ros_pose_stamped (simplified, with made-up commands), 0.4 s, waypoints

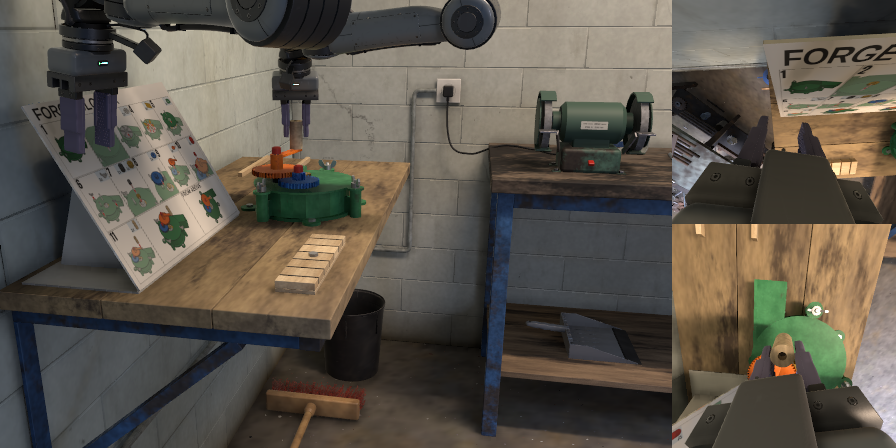R 301 -323 1007, 12 -17 -98, -83 -56 0, 31. L 261 243 1070, 13 1 -99, 9 -100 0, 44. Base. Camera -485 842 1217, 49 -82 -29, -86 -51 0
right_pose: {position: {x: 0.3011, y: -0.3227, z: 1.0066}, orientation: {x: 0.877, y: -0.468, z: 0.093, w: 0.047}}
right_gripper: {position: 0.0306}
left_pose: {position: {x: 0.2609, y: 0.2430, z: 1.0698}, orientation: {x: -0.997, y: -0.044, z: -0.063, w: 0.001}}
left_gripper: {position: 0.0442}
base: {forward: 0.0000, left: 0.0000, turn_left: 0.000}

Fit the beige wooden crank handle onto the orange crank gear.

right_pose: {position: {x: 0.3148, y: -0.3201, z: 1.0072}, orientation: {x: 0.877, y: -0.468, z: 0.093, w: 0.047}}
right_gripper: {position: 0.0000}
left_pose: {position: {x: 0.2608, y: 0.2432, z: 1.0698}, orientation: {x: -0.997, y: -0.044, z: -0.063, w: 0.001}}
base: {forward: 0.0000, left: -0.0004, turn_left: 0.000}
